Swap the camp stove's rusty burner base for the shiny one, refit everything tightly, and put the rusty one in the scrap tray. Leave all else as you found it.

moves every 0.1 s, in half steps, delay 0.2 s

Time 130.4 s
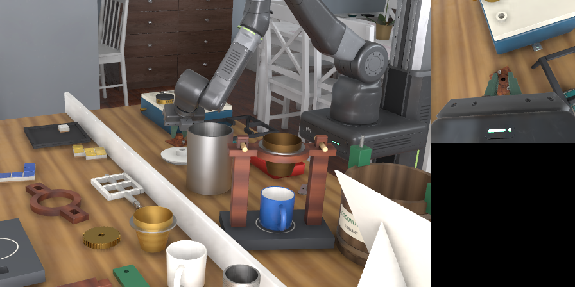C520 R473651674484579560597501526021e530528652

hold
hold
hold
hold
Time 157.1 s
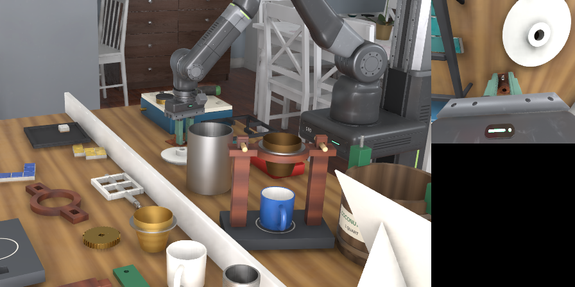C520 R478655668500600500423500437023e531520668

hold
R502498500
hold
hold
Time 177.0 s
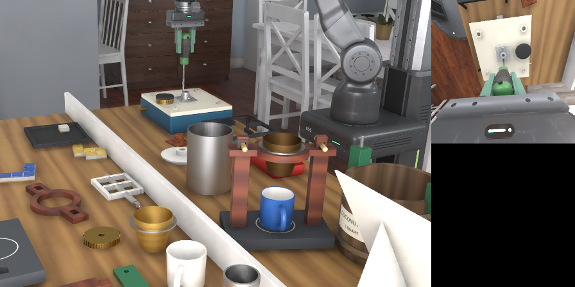C520 R474602733500600501411500454033e551501703

R501504496500620500500
R503504496500620502500
R503502496500620502500
R498502498500620500500
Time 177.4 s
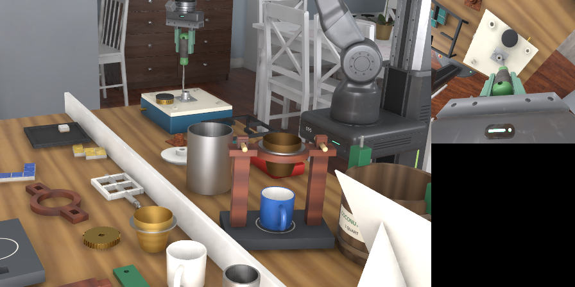C520 R474602733500600500408500539033e550501703

R498502498500612500500
R500494498500570500500
R504488499500518502500
R502488498500458500500
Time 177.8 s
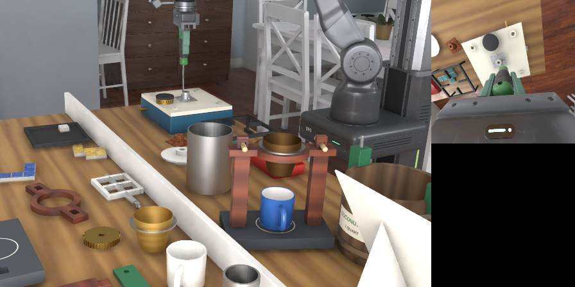C520 R473602732500600500481500598033e550501703

R504492499500410500500
R506498499500388500500
R506498501500384500500
R506498503500384500500
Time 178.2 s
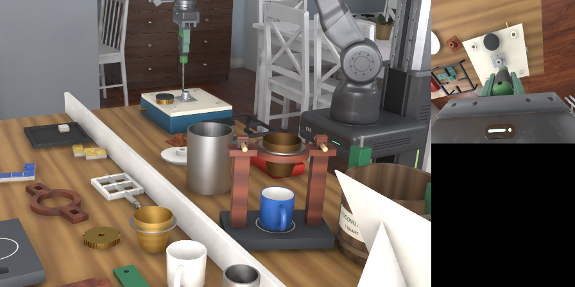C520 R473600732500600500458500591033e551500703

R504498503500384500500
R504498501500384500500
R504498501500384500500
R504498503500384500500
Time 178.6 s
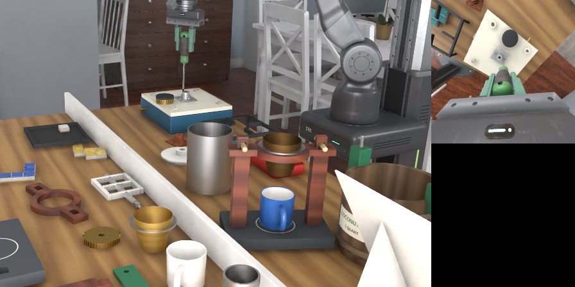C520 R474600733500600500404500527033e551500703

R502498502500382500500
R502498502500382500500
R502498502500384500500
R500498502500384500500
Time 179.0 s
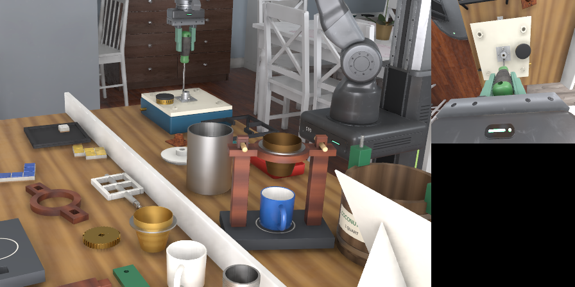C520 R474600733500600500417500444033e552500703

R498498500500384500500
R498498500500384500500
R498496500500384500500
R500496498500384500500
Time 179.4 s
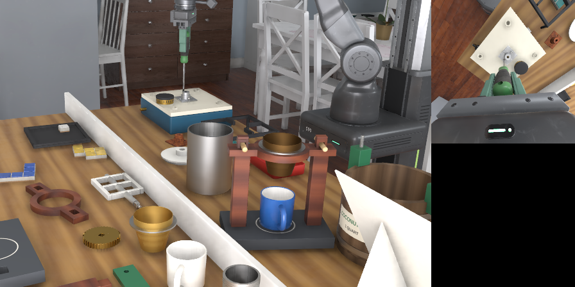C520 R474600734500600500479500402033e551501703

R500498498500382500500
R501498496500382500500
R499498496500384500500
R501498496500384500500
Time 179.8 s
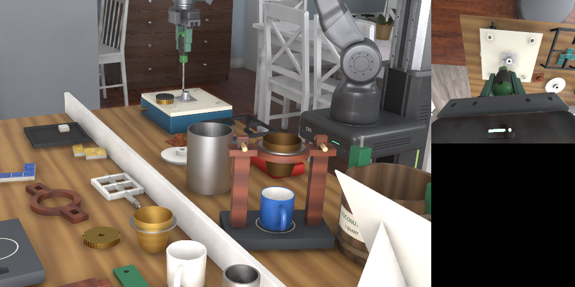C520 R473600734500600500570500428033e550501703

R505500497500392502500
R504506499500432502500
R504512499
R502510500500496500500
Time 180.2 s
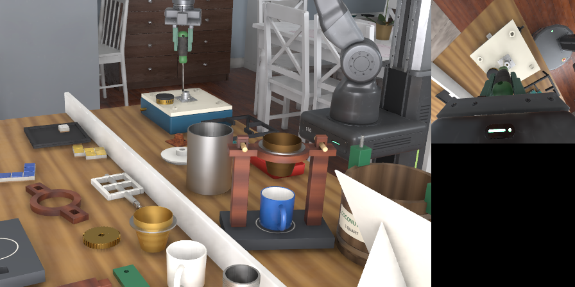C520 R472600733500600500600500505033e550501703

hold
hold
hold
R504504499502548500500
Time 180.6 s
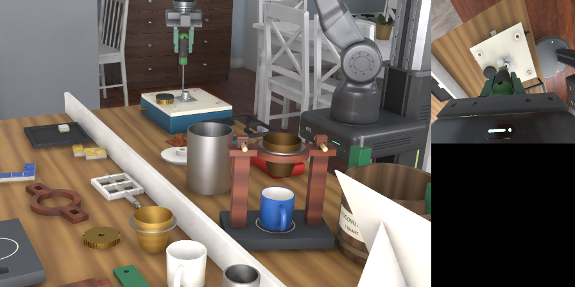C520 R472602733500600499599500516033e550501703

R504504499502598500500
R502504502500616498500
R502504500500618498500
R506504501500620500500
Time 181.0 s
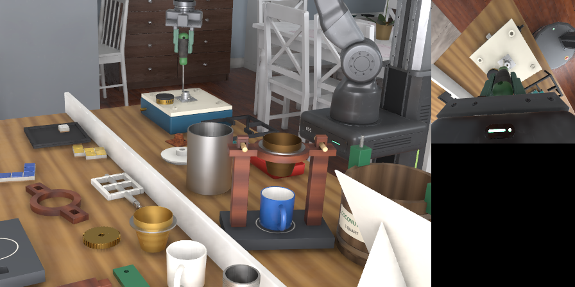C520 R473602733499600500598501482033e550501703

R506504501500620500500
R506504501500618500500
R506504499500618500500
R506504499500620500500
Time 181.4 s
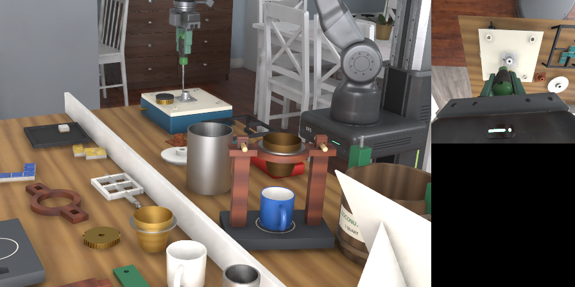C520 R473602734499600500550500413033e550501703

R507504497500620500500
R503504496500618498500
R507504497500618500500
R505504497500618500500
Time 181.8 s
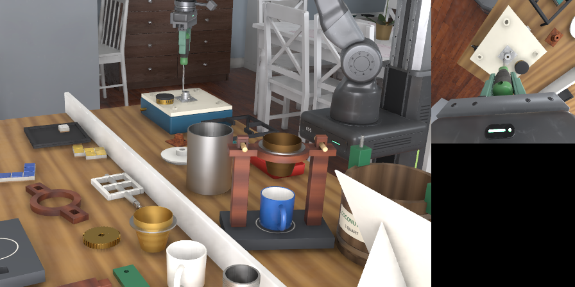C520 R474602734499600500465500406033e551501703

R505504497500620500500
R503504494500620500500
R503504494500618500500
R503504494500618500500
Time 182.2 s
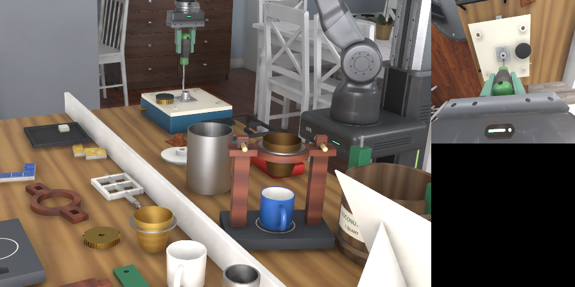C520 R474602733500600500406500466033e551501703

R500504498498620500500
R500504498498620500500
R501504496500618500500
R501504494502618500500
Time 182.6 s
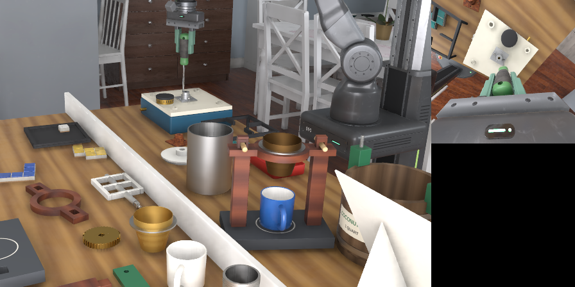C520 R474602733500600500414500550033e551501703

R500502498500612500500
R504496501498570502500
R502488498500518500500
R504488499500458500500
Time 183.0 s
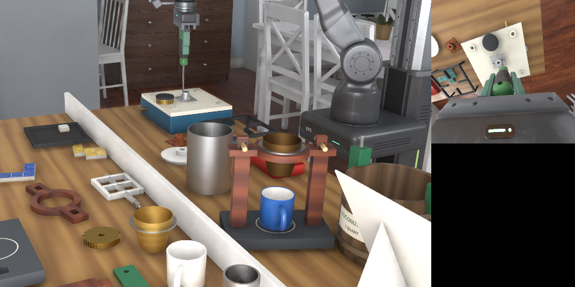C520 R473602732500600500481500598033e550501703

R504494499500410500500
R504496501500388500500
R504496501500384500500
R506498501500384500500
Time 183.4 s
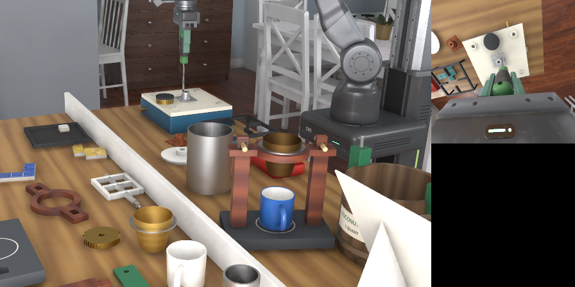C520 R474600732500600500458500591033e551500703

R506498501500384500500
R504498503500384500500
R504498503500384500500
R504500503500384500500
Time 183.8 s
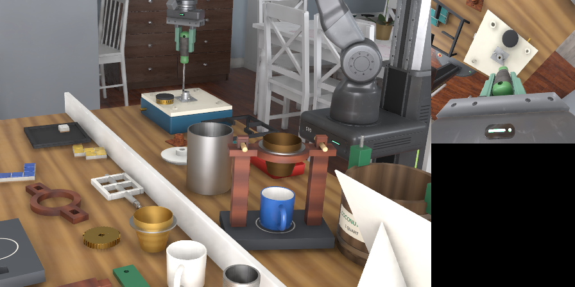C520 R474600733500600500404500527033e552500703

R502498502500384500500
R502498502500384500500
R500498502500384500500
R500498502500382500500
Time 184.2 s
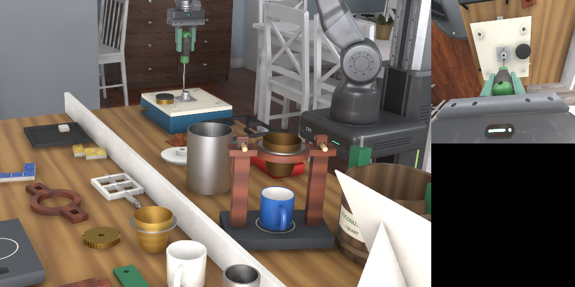C520 R474600733500600500417500444033e552500703

R498498500500382500500
R498498500500384500500
R501498496502384500500
R501496496502384500500
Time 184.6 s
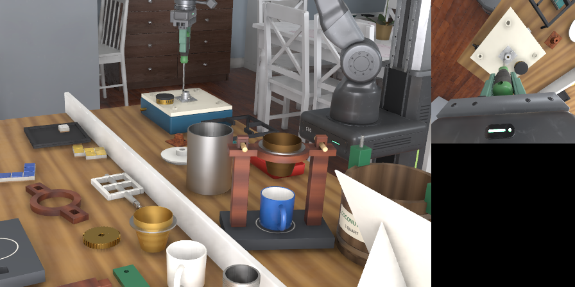C520 R474600734500600500480500402033e551501703

R498496498500384500500
R500498498500384500500
R500498498500384500500
R501496496500382500500
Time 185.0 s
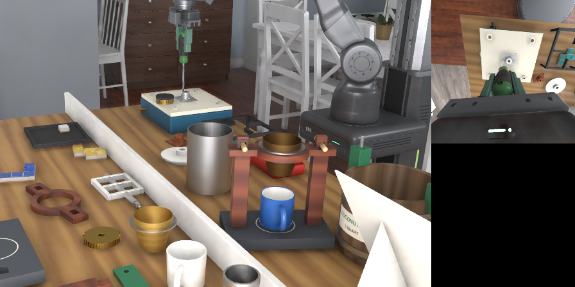C520 R473600733500600500570500428033e550501703

R503500496500390500500
R503508496500432500500
R502514498500476500500
R502510500
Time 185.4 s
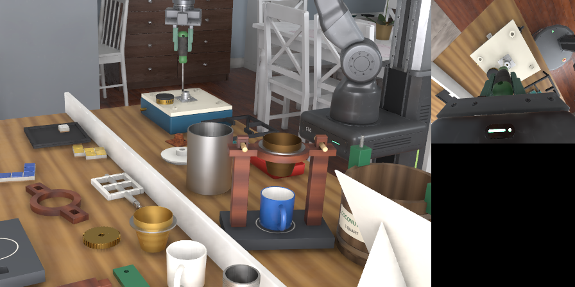C520 R472600733500600500600500506033e550501703

hold
hold
hold
R502506500500550500500
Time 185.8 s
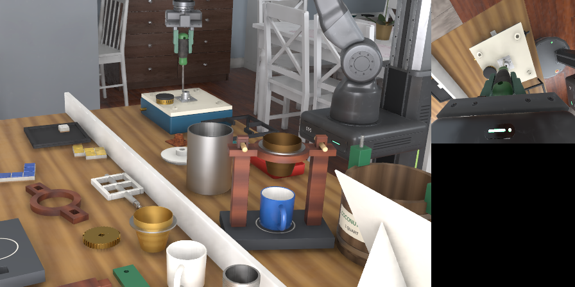C520 R472602733500600500599500516033e550501703

R502506502500598500500
R504506503500616500500
R504506503500618500500
R504506499502618500500
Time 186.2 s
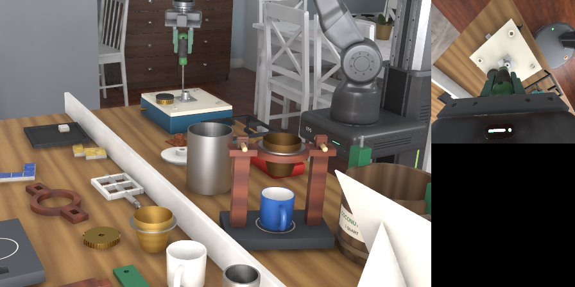C520 R472602733500600500600500492033e549501703

R506504499502618500500
R506504501500620500500
R506504499500620500500
R506504499500618500500
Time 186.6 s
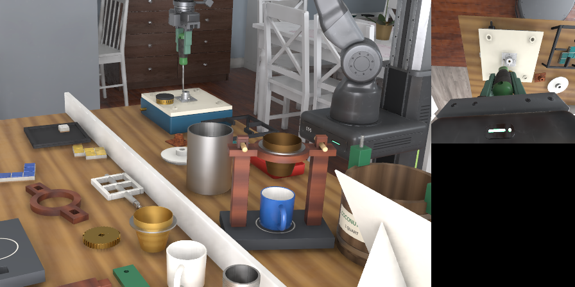C520 R473602733500600500550500413033e550501703

R506504499500618500500
R507504497500620500500
R507504497500620500500
R505504497500618500500
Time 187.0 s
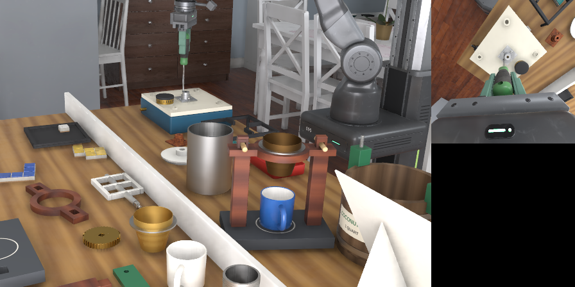C520 R473602734499600500476500403033e550501703

R505504495500618500500
R505504495500618500500
R503504494500620500500
R503504496498620500500
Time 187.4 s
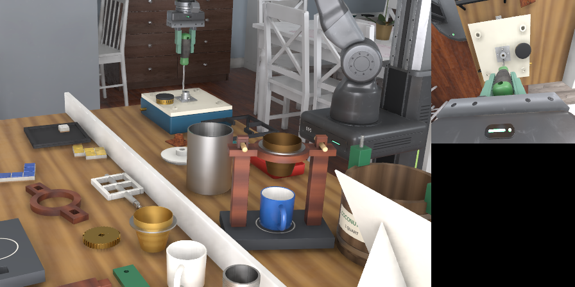C520 R474602733499600500406500466033e551501703

R500504498498618500500
R500504498498618500500
R501504496500620500500
R501504496500620500500
